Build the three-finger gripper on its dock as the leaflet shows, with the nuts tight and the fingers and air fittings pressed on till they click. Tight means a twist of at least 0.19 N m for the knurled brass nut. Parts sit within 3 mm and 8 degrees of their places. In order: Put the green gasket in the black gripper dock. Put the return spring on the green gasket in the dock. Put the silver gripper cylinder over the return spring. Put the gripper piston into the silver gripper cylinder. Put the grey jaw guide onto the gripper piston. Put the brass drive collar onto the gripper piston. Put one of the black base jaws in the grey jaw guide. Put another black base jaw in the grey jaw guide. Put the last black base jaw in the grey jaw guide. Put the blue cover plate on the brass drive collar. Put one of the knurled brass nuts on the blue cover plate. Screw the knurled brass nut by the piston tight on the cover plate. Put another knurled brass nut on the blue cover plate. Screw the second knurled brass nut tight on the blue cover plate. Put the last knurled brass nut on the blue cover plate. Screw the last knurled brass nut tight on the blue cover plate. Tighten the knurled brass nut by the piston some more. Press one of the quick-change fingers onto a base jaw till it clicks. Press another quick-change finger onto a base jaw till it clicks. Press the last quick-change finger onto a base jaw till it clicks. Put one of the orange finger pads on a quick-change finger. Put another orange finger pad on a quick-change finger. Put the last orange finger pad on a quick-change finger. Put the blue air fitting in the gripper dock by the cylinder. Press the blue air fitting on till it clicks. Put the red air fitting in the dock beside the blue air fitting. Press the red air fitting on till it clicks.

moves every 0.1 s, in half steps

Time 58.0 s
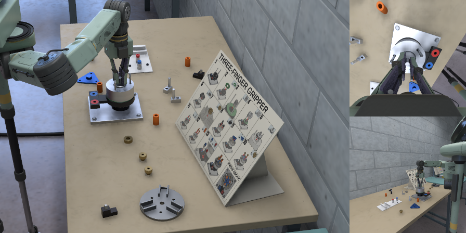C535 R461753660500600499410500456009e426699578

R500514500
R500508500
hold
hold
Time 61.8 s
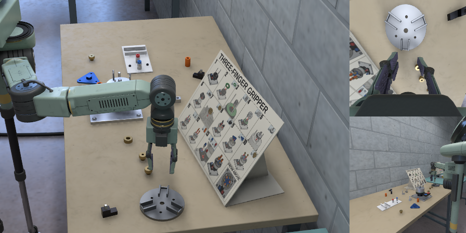C535 R499762557500600501400499503047e410714565

R515548470497506499500
R509542490497504499500
R504528500
R501514502499502498500
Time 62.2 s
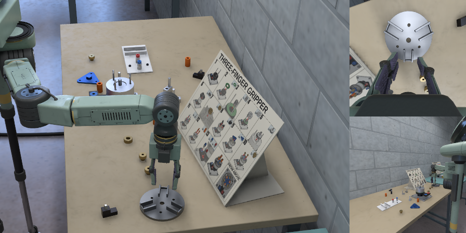C535 R501770553500600500400500507047e412718565

R501506502
hold
hold
hold
R498514501
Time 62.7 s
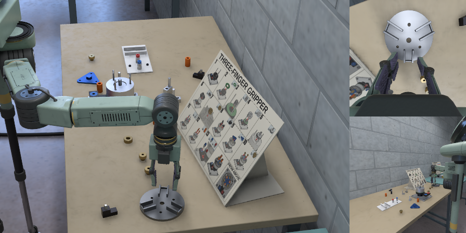C535 R501771553500600500400500507047e412719565

R496528502
R496534502
R501524502
R500514500
